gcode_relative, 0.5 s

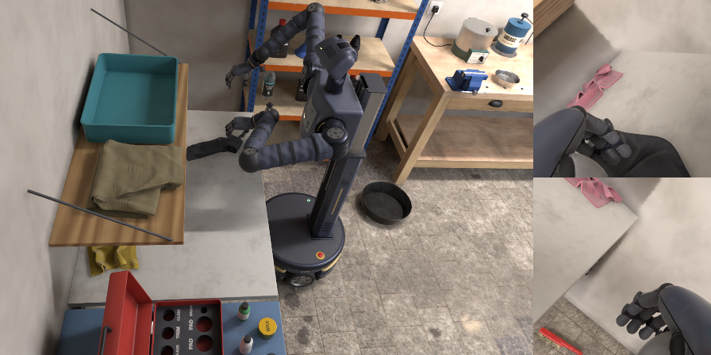R 395 -441 895, 9 1 -100, 99 10 9, 55, tips 15 12 124, 21 82 125, 4 82 125, -13 82 122, -27 84 109. L 417 -84 883, 24 -8 -97, -92 30 -25, 33, tips 15 -23 124, 21 -70 125, 4 -71 125, -13 -71 122, -27 -73 110. Base. Camera 598 1382 2204, -17 -66 -73, -99 10 13

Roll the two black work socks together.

T2 G91 G1 X-9.3 Y3.4 Z-9.7 A-0.7 B-2.3 C-2.0 S46.1
T2 M100 (thumb) -0.2 7.1 0.0
T2 M100 (index) 0.0 -7.1 0.0
T2 M100 (middle) 0.0 -7.5 0.1
T2 M100 (ring) 0.0 -6.9 0.0
T2 M100 (little) 0.0 -6.8 0.0
